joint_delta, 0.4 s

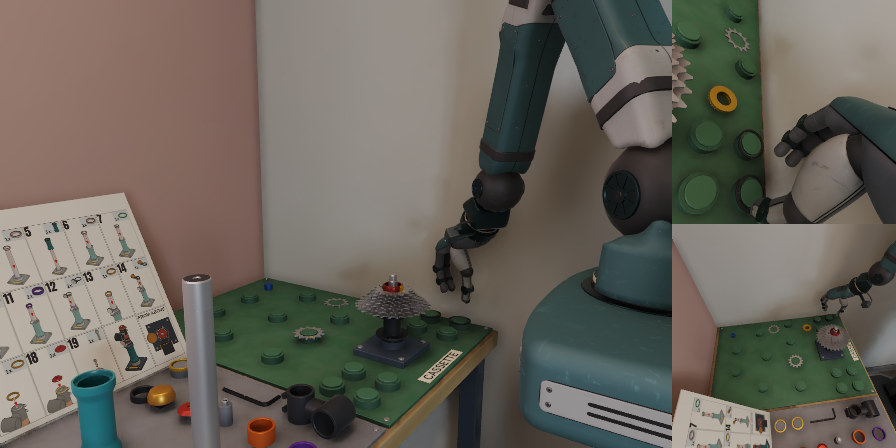R joints 40 26 136 -21 -10, 401 -280 76, -5 -10 -99, 85 -53 1, 45, tips 15 17 124, 21 77 125, 4 77 125. Torso joints 646. Base. Camera 4 632 405, 58 -79 -20, -81 -59 -1

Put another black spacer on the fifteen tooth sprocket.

R514544485472483501t500500500i500500500m499500500 B500500500
